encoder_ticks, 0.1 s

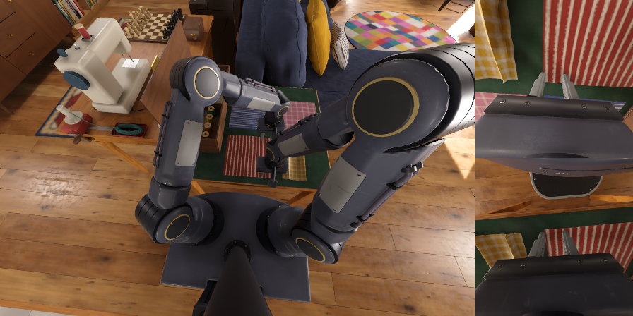R joints -49 33 -26 137 -11 22 35, 276 -98 15, 0 0 -100, -1 100 0, 34. L joints -28 61 12 81 -34 56 59, 459 -92 14, 0 1 -100, -1 100 1, 34. Torso joints 403. Base. Head 6 64. Camera 34 6 655, 43 4 -90, 10 -99 0
1492,2424,1754,3605,1922,2299,2451,34,1730,2747,2186,2966,1667,2687,2719,34,403,0,0,2048,2114,2779

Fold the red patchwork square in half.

1495,2429,1755,3606,1922,2293,2450,34,1731,2748,2185,2968,1666,2683,2720,34,403,0,0,2048,2114,2779
